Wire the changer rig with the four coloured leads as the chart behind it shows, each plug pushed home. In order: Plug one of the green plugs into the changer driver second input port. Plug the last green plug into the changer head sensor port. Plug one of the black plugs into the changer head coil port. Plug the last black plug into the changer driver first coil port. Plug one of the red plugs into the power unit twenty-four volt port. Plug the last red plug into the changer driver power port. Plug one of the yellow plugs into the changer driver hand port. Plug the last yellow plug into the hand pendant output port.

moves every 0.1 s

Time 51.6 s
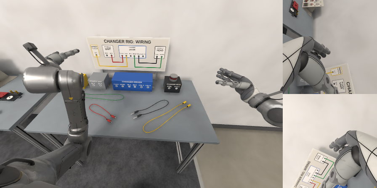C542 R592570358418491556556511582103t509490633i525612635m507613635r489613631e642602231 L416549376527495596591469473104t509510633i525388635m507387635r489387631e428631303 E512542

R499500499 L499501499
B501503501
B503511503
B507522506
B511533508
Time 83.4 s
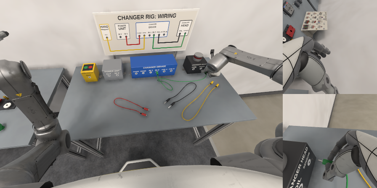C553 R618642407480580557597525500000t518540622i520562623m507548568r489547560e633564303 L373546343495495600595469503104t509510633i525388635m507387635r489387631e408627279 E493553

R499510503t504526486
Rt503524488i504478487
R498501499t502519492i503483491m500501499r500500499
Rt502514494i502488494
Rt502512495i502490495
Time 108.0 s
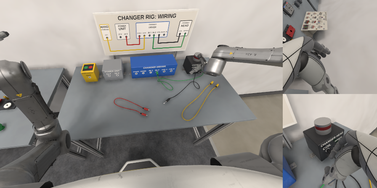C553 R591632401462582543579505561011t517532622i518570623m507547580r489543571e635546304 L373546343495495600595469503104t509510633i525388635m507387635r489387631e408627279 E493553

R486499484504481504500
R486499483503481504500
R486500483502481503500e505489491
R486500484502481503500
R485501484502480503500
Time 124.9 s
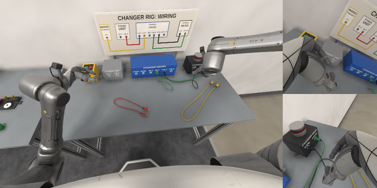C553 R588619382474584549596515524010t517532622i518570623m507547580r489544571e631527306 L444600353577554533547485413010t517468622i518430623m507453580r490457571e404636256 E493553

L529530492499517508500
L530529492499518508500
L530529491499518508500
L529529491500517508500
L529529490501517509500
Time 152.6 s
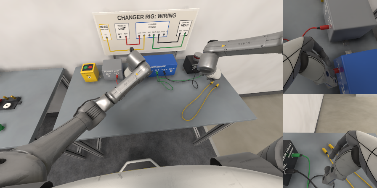C553 R604627383499584554598511484010t517532622i518570623m507547580r489544571e626533312 L489638400539572558581444515002t518461621i519435622m507452568r489453560e443612304 E493553

R519516501499518498500 L464475475500502505500t499506501i499496501m500501506r500501505e473506495
R519517501499519498500 L457479474499502506500m500500506r500501506e468506493
R519517502499518498500 L455482475499502507500i500498501m500500507r500501506e467505492
R519519502499518498500 L453485476499503507500m500500506e464502492
R518519501499518498500 L452487476500503507500m500501504r500502504e442488497
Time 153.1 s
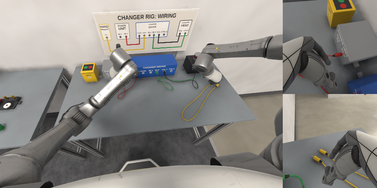C553 R616635384520585549587507452010t517532622i518570623m507547580r489544571e621542318 L469626388534575557587452512010t517468622i518431623m507453577r489455568e426616299 E493553

R515518501499516498500 L451489477500502506500m500500502e427474500
R511515500499514499500 L449491476499502506500e429470496
R509513500499510499500 L449492477499503506500e441476489
R509512500500506499500 L450493477499503507500e451484482
R505508500 L450495477499503507500e458488478
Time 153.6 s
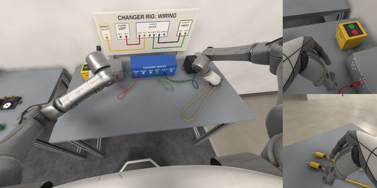C553 R625645385534585540572504431010t517532622i518570623m507547580r489544571e616550323 L441620375527579556593463507010t517468622i518430623m507453580r489457571e393606294 E493553

L450496478500503506500e460489474
R499500498500500500500 L454498480500502506500e465490474
L459499483500502505500e471490477
L469501488500501504500e478492482
L478503491500501503500
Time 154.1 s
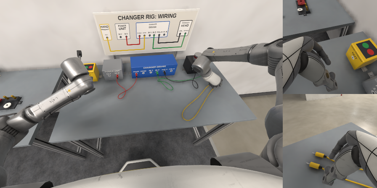C553 R625646385534585540571504430010t517532622i518570623m507547580r489544571e616551323 L418619366521581555596473503010t517468622i518430623m507453580r489457571e375601280 E493553

L488503494
hold
hold
hold
hold
R505502505t500499500i500501500
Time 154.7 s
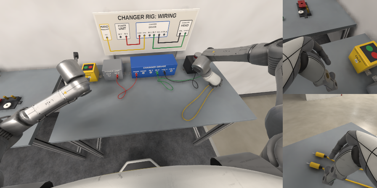C553 R625646385534585540572504430010t517532622i518570623m507547580r489544571e616551323 L415619365521581555597474502010t517468622i518430623m507453580r489457571e373601278 E493553

R510506511t500498500i500502500
R513512514501501500500
R513515514
R510516510
R506514505500500500500
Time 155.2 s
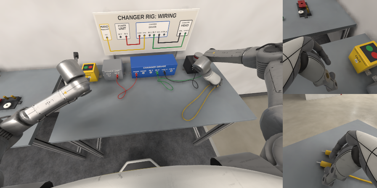C553 R631652392535585540571504429012t516530622i518572623m507547580r489544571e612558325 L415619365521581555597474502010t517468622i518430623m507453580r489457571e373601277 E493553

R502511502
R501508500
Ri499501501
Rt500504500i499499501
Rt501505500i500497501
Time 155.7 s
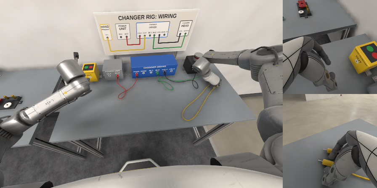C553 R632654393535585539571503429010t516531622i519569622m507547580r489544571e611560327 L416620365521581555596474502010t517468622i518430623m507453580r489457571e373601278 E493553

Rt501505500i500497501
Rt501505500i500498502
Rt501505500i500496501
Ri500496501
Rt500505498i500496498
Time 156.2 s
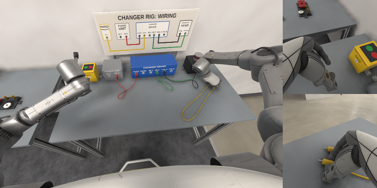C553 R632655393535585539571504429002t517537623i519564624m507547580r489544571e611561326 L415619365521581555597474502010t517468622i518430623m507453580r489457571e373601278 E493553

Rt501515493i502487492m500500497r500500497
Rt503524488i505478486
Rt502524489m500500496r500500497
Rt501518493i503483491m500500497r500500497
Rt502521491i504481489m500500497r500500497
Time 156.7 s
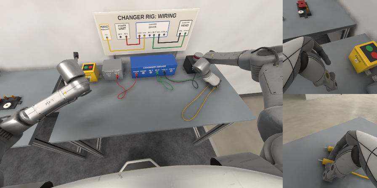C553 R632655393534585539571504429000t518539621i520562622m507547576r489544568e611561326 L415619365521581555597474502010t517468622i518430623m507453580r489457571e373601278 E493553

Rt501516494i502486492m500500497r500500497
Rt501510497i499491496m500500497r500501497
Rt501510497i500491496m500500497r500501497
R500498499t501510496m500500497r500501497
R499492499t501512495i501489494m500500497r500501497
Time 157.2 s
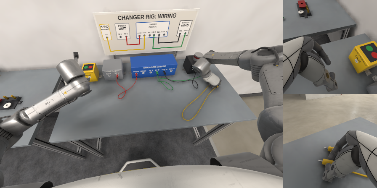C553 R632655393534585539571504429000t518539622i519563623m507547571r489545563e611560326 L415619365521581555597474502010t517468622i518430623m507453580r489457571e373601278 E493553

R498483499t501511496i502490495m500501497
R496473498501499501500t501511496r500501499
R492464497501496502500t501511496m500502499r500501499
R485455496502493503500t501512495i501489494
R477452495502492503500t501515494i501486493
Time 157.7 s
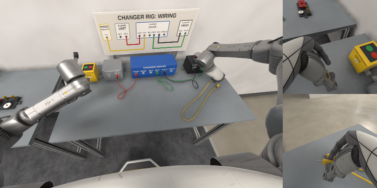C553 R629642392531585542574507433001t518539622i520563623m507549568r489546560e617548322 L415619365521581555597474502010t517468622i518430623m507453580r489457571e373601277 E493553

R470453495502492504500t502517493i503484491
R463459495502492504500t502520491i504482489
R457465495502492504500t502522490i502480487
R453470494501492504500t503525488i498479486e495478501
R450475494501492504500t503525488
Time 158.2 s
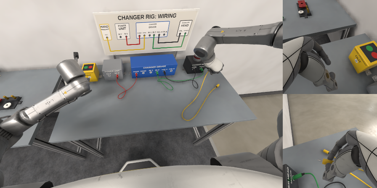C553 R608618390517585550583515446000t518539622i520562622m507549568r489546560e620533318 L415619365521581555597474502010t517468622i518430623m507453580r489457571e373601278 E493553

R448480494501492504500t504526488i504477487
R447484494501491504500t504525488
R446488495501491504500t503525487i504477486
R445491495501491504500t503525488
R444495495501492505500t503526488
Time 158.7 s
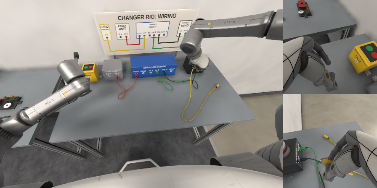C553 R579610388502584554589522461000t518540622i519562623m507549568r489546560e614529323 L415620365521581555597474502010t517468622i518430623m507453580r489457571e373601278 E493553

R445498495501492505500t503521491i504481489m500500499r500501500
R445501496501491505500t502515494i502486493m500500498r500501499
R445504497500491505500t502511495i502490495m500500499e473502517 L500500499
R446507497500491505500
R446510498501491504500t502512496m500500501r500500501
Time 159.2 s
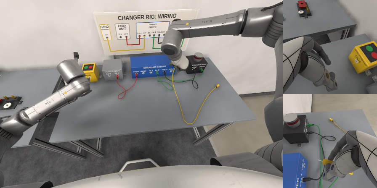C553 R549611386487583554592531475000t518539622i519562623m507549567r489547559e601531332 L415620365521581555597474502010t517468622i518430623m507453580r489457571e373601278 E493553

R447514499501492504500t502514494i503487493
R448517500500492505500t502511496i502489495
R450522502500491505500t502514494i502487493
R453526503500491505500t502517493i501484491
R457531506500491505500t502519491i502482489
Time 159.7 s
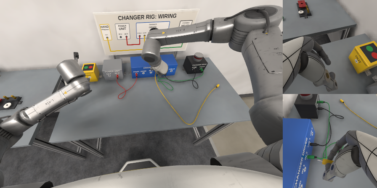C553 R521621387473582551592537489000t518539622i520562623m507549567r489547560e584540340 L415620365521581555597474502010t517468622i518430623m507453580r489457571e373601278 E493553

R461537509500491505500t503522490i504480488
R469539510500492505500t503524488i505478486
R480538511500494504500t503526488i504477485
R489532510t503526487i505476485
R496525508t503526487
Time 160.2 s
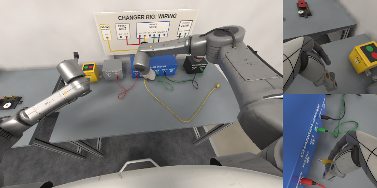C553 R506640393462580546590543499000t518540622i520562623m507549567r489547560e572554342 L416620365521581555596474502010t517468622i518430623m507453580r489457571e373601277 E493553

R499516505t504526487
R501507502t504526487
Rt503524489i504478487
Rt502518492i503483491m500500499r500500499
Rt502513495i502488494
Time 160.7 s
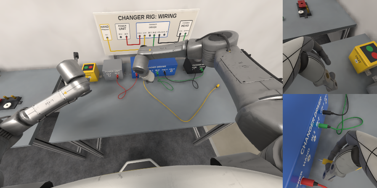C553 R505644394462580546590543499000t518540622i519562623m507549567r489547560e570556342 L416620365521581555596474502010t517468622i518430623m507453580r489457571e373601277 E493553

Rt502511496i502489495
R501501500500499500500
R502500506500495500500t502512495m500500501r500500501
R502500511500492501500
R502500511500493501500
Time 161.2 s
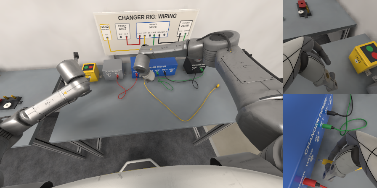C553 R505644397459580544590544505000t518539622i519563623m507549567r489547560e571556342 L416620365521581555596474502010t517468622i518430623m507453580r489457571e373601277 E493553

R501500508500496500500
R501500504t501512495
Rt501512495
Rt501512495
Rt501512496
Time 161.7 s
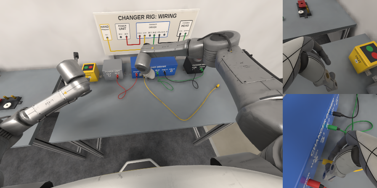C553 R505644399457580542590543508000t518539622i519563623m507549567r489547560e571556342 L416620365521581555596474502010t517468622i518430623m507453580r489457571e373601277 E493553

hold
R500500499501501501500
R500500500502502501500
R500500505
R500501509500501500500
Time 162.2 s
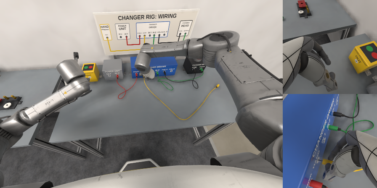C553 R505643401458579544590544507000t518539622i519562623m507549567r489547560e571557342 L415620365521581555596474502010t517468622i518430623m507453580r489457571e373601278 E493553

R500501506
Rt501513494i502487493
Rt502516493i503484491r500499500
Rt502519492i504482490
R500500501t502522490i504479487
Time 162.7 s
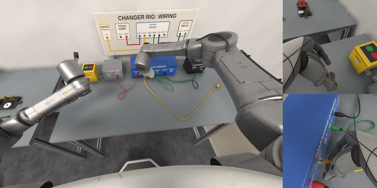C553 R505644402458579544590544507000t518540622i519562623m507549567r489546560e570557342 L415620365521581555596474502010t517468622i518430623m507453580r489457571e373601278 E493553

R500500504t503525488i505477485
R500501507t503526487i505476484
R499501509t503526487
R499500512t503526488i505476485
Rt503526488
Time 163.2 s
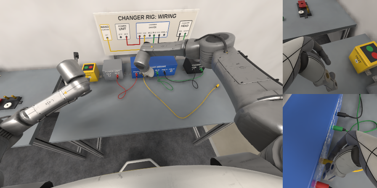C553 R504644405458580544590544507000t518540622i519562623m507549567r489546560e568558343 L415619365521581555596474502010t517468622i518430623m507453580r489457571e373601278 E493553

R500500507t503526487
Rt503526487
Rt503526487
Rt503526487 L500500500
R500500504t503526487 L500495497
R501500502t502520491i504481489 L498488493
Rt500507497i501493497 L493482488500500501500
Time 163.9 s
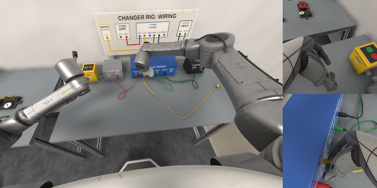C553 R504644405458579544590544507000t518540622i519562623m507549567r489546560e568558343 L415618364521581555596474502010t517468622i518430623m507453580r489457571e373600278 E493553

R501499501t500499500i500500501 L485479484500501502500
R503494499i500501500 L473481480500502504500e477482482
R507488495t500499500 L463486479501502506500e471479472
R517484491500502499500t500499500i500501499 L457492479501502507500e471479465
R528483488501504498500t499496500i499504500m500499504r500499504 L455498480501503507500e473479460
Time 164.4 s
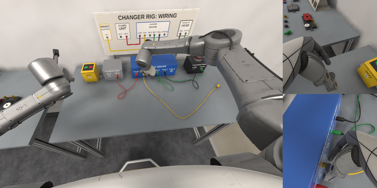C553 R508639403459579545590544506001t518538622i519563623m507549567r489546560e573554342 L399609354516582555598482499010t517468622i518430623m507453580r489457571e361592265 E493553

R539485486501508496500t499494500i499506501m500498508r500497507e524481496 L455503482501503507500e475478457
R547488486501510495500m500498508r500497507e526482495 L455507484501502507500e479478458
R551492487501511495500m500499507r500499506e527486493 L454509486501502507500e483478460
R552495487501511495500t500498500i500501500m500500505r500500504 L455511487502502507500e486479461
R552497487500511495500m500500502r500500503 L461512489502502506500
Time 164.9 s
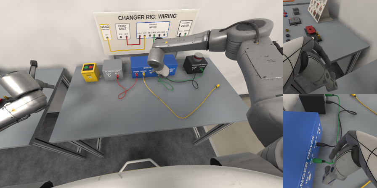C553 R532633397473581553593537492009t517532622i518569624m507547578r489543570e588546339 L374612346509582556600494494010t517468622i518430623m507453580r489457571e350580242 E493553

R552498488500512494500m499500502 L467512490501502505500
R553500489500512494500 L476510493501501504500
R553501489500511494500 L484509495501501503500
R553502489500511494500 L492506497501500502500
R552502489500512494500
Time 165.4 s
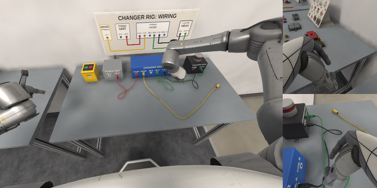C553 R557633392490582556592529475010t517531622i518570623m506546580r489543571e601543333 L362617344505582557600500491010t517468622i518430623m507453580r489457571e348576232 E493553

R552503489499512495500
R552504489499511495500
R552505490499511494500
R551505490499511494500
R551506490499511494500
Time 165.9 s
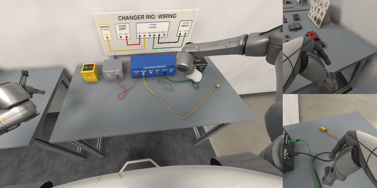C553 R585634387510583555588519456010t517531622i518570623m506546580r489543571e612543326 L362617344505582557600500492010t517468622i518430623m507453580r489457571e348577232 E493553

R551507490499511495500e512498491
R550508490499511495500e511501492
R550508491498511495500e511505492
R551510491498511495500e509505493
R550513491498511495500e507509495
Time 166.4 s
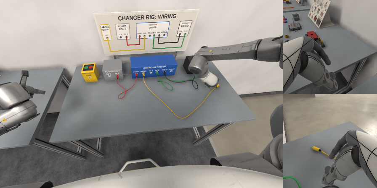C553 R616639381530582548577509437010t517531622i518570623m506546580r489543571e619544321 L362617344505582557600500492010t517468622i518430623m507453580r489457571e348577232 E493553

R543513492499509496500
R535514493499507497500
R524514495499504498500
R514513497
R507508498
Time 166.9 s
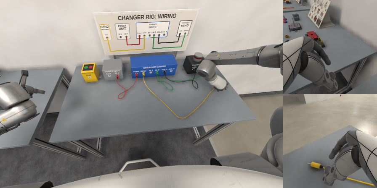C553 R632646378538582543570504429010t517531622i518570623m506546580r489543571e621549319 L362617344505582557600500492010t517468622i518430623m507453580r489457571e347577232 E493553

hold
R500500499
hold
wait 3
L501501499
hold
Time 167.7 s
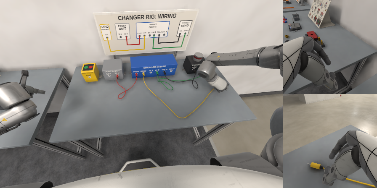C553 R633646378538582543570504429010t517531622i518570623m506546580r489543571e621549319 L362617344505582557600500492010t517468622i518430623m507453580r489457571e348577232 E493553

hold
hold
R505503505t500498500i500502500
R511506510
R514511513501501500500
R514515513501501499500
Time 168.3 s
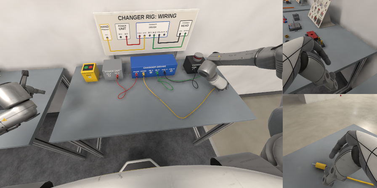C553 R637649382539582543570504429013t516530622i518572624m506547580r489543571e620552320 L362617344505582557600500492010t517468622i518430623m507453580r489457571e348577233 E493553

R511516510
R506514506
R503511502
R501508500
R501504499
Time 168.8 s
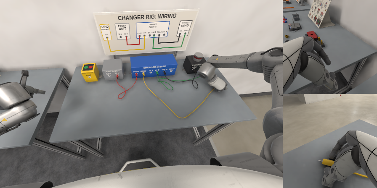C553 R640655385540581543570504428013t516530622i518571623m506547580r489543571e617558322 L362617344505582557600500492010t517468622i518430623m507453580r489457571e348577232 E493553

Ri499500501
Rt500501501i499499501
Rt501504501i500496501
L501500499
Rt501505500i500495500
Rt501506500i500495500
